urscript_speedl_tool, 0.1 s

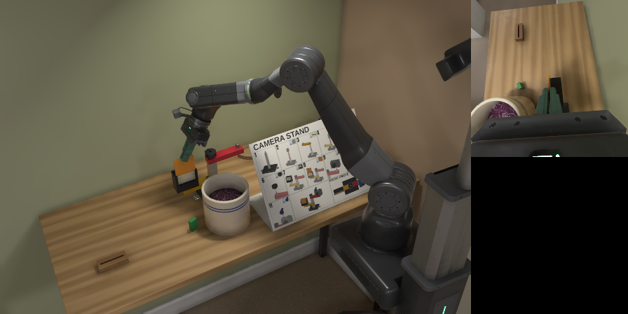R -220 987 1343, -44 87 -23, -46 1 89, 3. Base. Camera 1191, -3 60 80, 100 5 0

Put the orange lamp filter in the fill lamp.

speedl(in_tool([-0.046, 0.000, 0.079, 0.00, 0.00, 0.00]), a=5)
rq_move(255)
set_base([0.000, 0.000, 0.00])
